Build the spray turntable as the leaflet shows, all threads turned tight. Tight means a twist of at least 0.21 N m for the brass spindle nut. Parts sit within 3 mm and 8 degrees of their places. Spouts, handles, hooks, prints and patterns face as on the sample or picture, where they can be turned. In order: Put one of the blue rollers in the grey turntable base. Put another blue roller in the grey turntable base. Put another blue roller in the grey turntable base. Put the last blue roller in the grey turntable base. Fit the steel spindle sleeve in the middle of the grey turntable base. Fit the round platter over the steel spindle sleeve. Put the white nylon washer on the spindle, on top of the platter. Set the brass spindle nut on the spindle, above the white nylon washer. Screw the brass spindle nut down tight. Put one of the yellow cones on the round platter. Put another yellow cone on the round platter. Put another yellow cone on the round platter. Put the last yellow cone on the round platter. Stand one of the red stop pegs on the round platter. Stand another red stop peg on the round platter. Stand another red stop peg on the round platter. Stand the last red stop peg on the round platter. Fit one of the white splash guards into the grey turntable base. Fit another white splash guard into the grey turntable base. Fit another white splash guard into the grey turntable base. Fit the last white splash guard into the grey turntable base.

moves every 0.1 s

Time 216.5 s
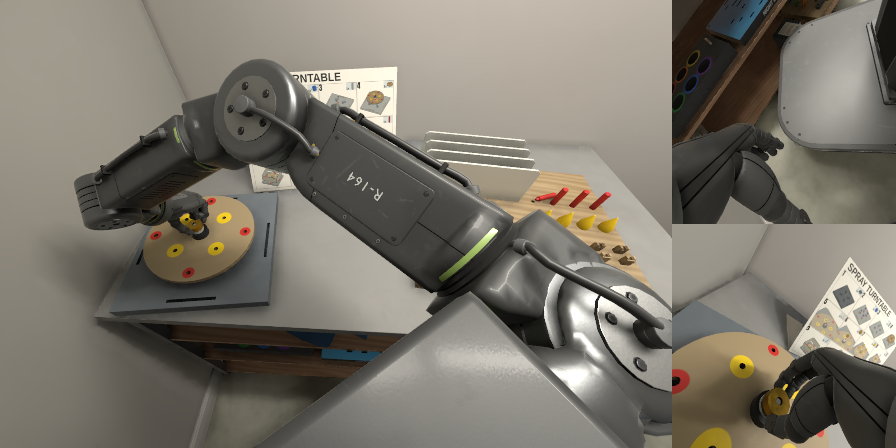C553 R423616337501600500521500598026t512519604i520559606m504557605r491536547l482535542e487540313 L440738207487589455475454415080t513510603i518411604m503410605r489410602l476412586e417619195 E468552

R501499499500441500500t501495500i500505500m500507500r500498502l500499501e549507544
R501499499500436501500t501497500m501506500r500498505l500498504e553509542
R501498498500434501500r500498505l500499503
R502498498499434501500r500500503l501499505
R502499499499433501500r500500502
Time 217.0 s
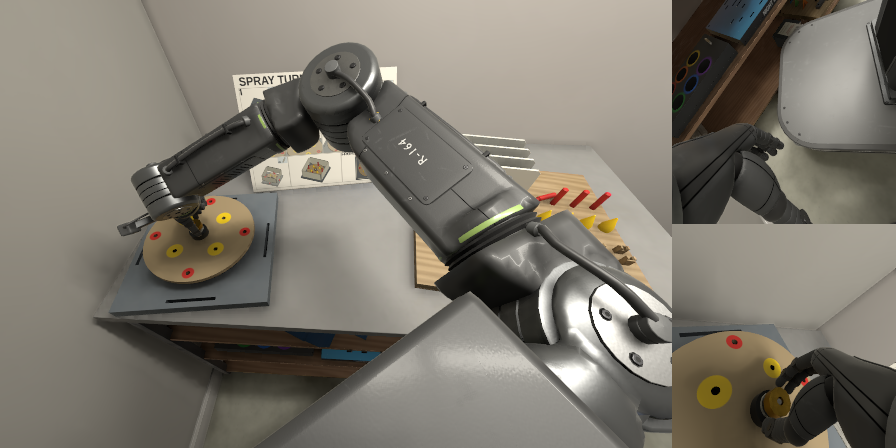C553 R423616337502600500439501579036t512515604i520564606m505564605r492534552l482533546e506543329 L440738207487589455475453415080t513510603i518411604m503410605r489410602l476412586e416619195 E468552

R502499499499433501500r500500502l501500503
R502499500500435501500
R501499501500439502500r500500502l500500501
R500499502500442503500
R500499501499440502500
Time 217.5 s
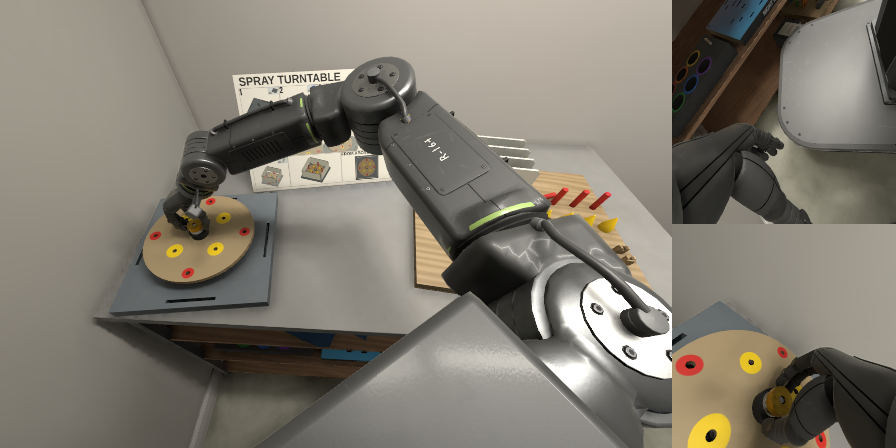C553 R423616337502600501400502503036t512515604i520564606m505564605r492534555l482533550e516550334 L440738207487589455475453415080t513510603i518411604m503410605r489410602l476412586e416619195 E468552

R501499501499437502500
R501500499498434502500
R501500498498439502500e452522474
R501499497498457502500
hold
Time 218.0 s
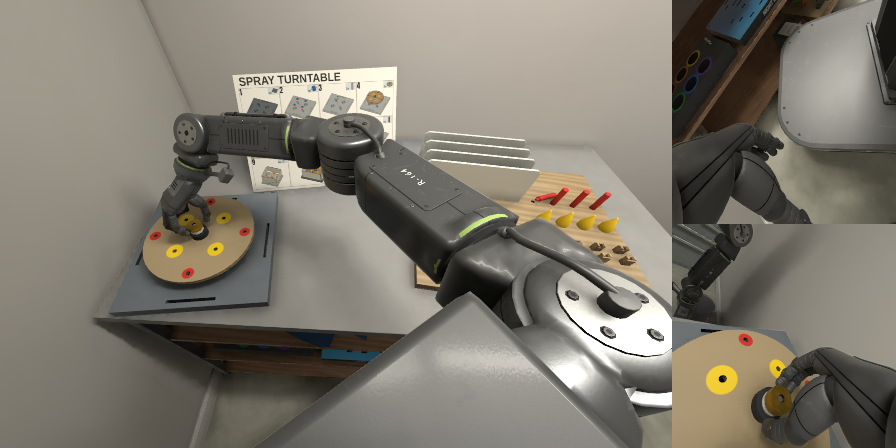C553 R423617337501600500430501429036t512515604i520564606m505564605r492534555l482533550e505563328 L440738207487589455475453415080t513510603i518411604m503410605r489410602l476412586e417619195 E468552

hold
R502499499
hold
Rt500501500i500498500m500499500
Rt500505500i500494500m500495500
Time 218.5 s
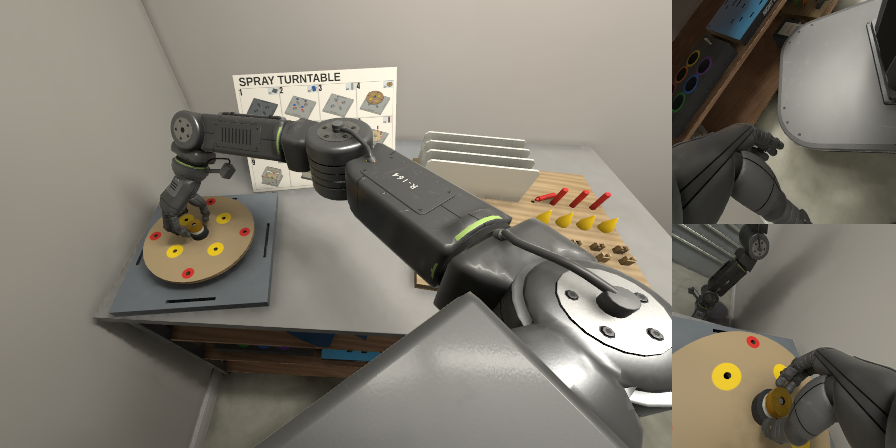C553 R423617337500600500435500424035t512516604i520563606m505563605r492534555l482533550e502563327 L440738207487589455475453415080t513510603i518411604m503410605r489410602l476412586e417619195 E468552

hold
Rt500505500i500494500m500495500
Rt500504500i500493500m500495500
Rt500504500i500493499m500495500
Rt500502500i499497499m500499500
Rt501512497i498493498m500495498r500500499l500500499
Rt502522493i498489496m500491496r500500497l500500498
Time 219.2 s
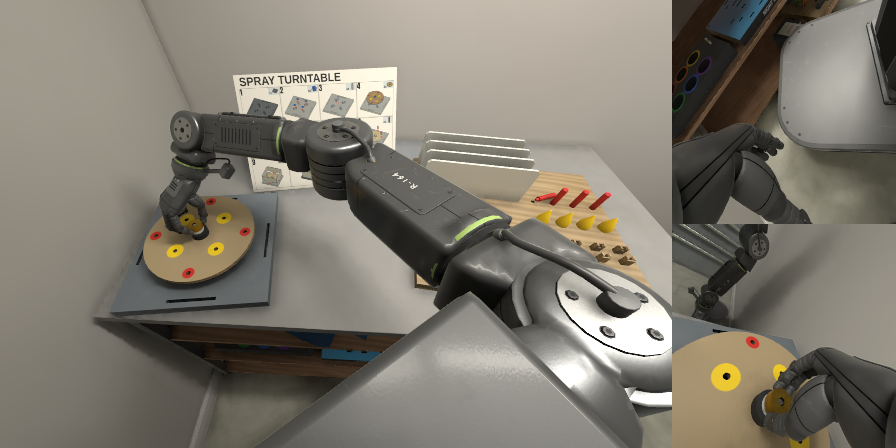C553 R423617337500600500435500424022t513522604i520556606m505557605r492534554l482533549e502563327 L440738207487589455475454415080t513510603i518411604m503410605r489410602l476412586e417619195 E468552

Rt503526490i498486495m499488495l501500498
Ri498486495l501500498
R501499500500502500500t502525490i498484495m499487495r500500498l501500498
R501499500500507500500r500500498
R501499500501520500500r500500498l500500498
R501499500501536500500e536488519
